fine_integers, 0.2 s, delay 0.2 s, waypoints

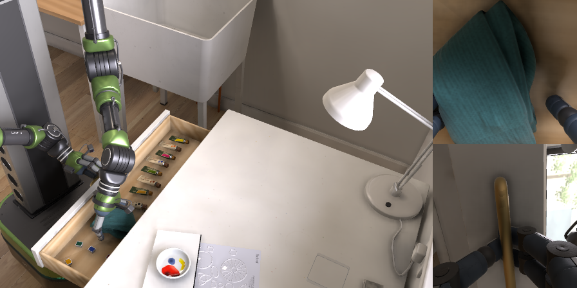R 299 13 34, 98 21 4, -4 -1 100, 0, tips 0 -3 144, 12 2 145, -12 2 145. L 458 -97 19, 0 0 -100, 21 -98 0, 81, tips 0 50 146, 12 -48 147, -12 -49 147. Base. Camera 1191 -566 1191, -43 57 -70, 77 64 5
29894,1288,3407,10778,13268,13835,0,0,-325,14370,1151,224,14520,-1152,179,14543,45785,-9734,1927,31210,3330,-50,8146,0,4994,14590,1151,-4833,14698,-1152,-4890,14659,0,0,0

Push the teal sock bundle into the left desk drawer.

29505,1214,3324,10768,13275,13825,0,0,1472,13302,1152,-1174,13820,-1152,-1704,13365,45751,-9756,4476,31240,3474,-71,8207,0,4976,14603,1151,-4876,14698,-1151,-4973,14632,3,6,-1
